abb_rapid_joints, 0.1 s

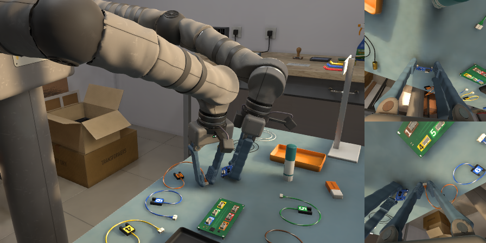R joints 89 13 -115 77 -96 74 -91, 546 -14 818, -9 11 -99, -77 -64 0, 10. L joints 85 0 -116 37 -93 99 7, 616 49 824, -25 -2 -97, 7 -100 0, 48. Camera 660 -690 1223, -23 91 -34, 97 25 -1
T_ROB_R: MoveAbsJ [89.3,13.5,-114.7,77.1,-96.5,73.7,-91.2], vmax, fine, tool0;
T_ROB_R: g_MoveTo 10.2;
T_ROB_L: MoveAbsJ [84.5,-0.3,-115.9,36.5,-92.6,98.5,6.6], vmax, fine, tool0;
T_ROB_L: g_MoveTo 48.3;

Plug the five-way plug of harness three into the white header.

T_ROB_R: MoveAbsJ [91.3,14.0,-114.7,78.7,-96.8,74.5,-91.7], vmax, fine, tool0;
T_ROB_R: g_MoveTo 0.3;
T_ROB_L: MoveAbsJ [84.6,-0.2,-115.9,36.8,-92.7,98.4,6.8], vmax, fine, tool0;
T_ROB_L: g_MoveTo 39.4;
